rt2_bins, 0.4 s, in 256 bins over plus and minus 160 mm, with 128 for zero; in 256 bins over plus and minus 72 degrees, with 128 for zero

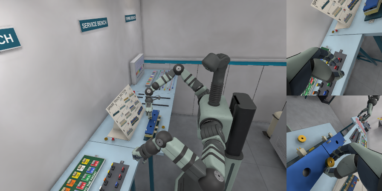R 486 -97 87, 0 0 -100, -14 99 0, 30, tips 12 18 105, 19 61 106, 5 60 105, -8 34 55. L 428 373 152, 0 0 -100, -90 43 0, 24, tips 13 -21 104, 19 -57 105, 5 -57 105, -8 -34 55. Base. Camera 234 893 842, 26 -84 -48, -96 -26 -6

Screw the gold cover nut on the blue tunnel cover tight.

0 128 128 129 128 127 216 169 129 130 128 129 126 128 128 127 128 128 128 128 128 128 128 128 128 128 179 128 128 128 128 128 128 128 128 128 128 128 128 128 128 128
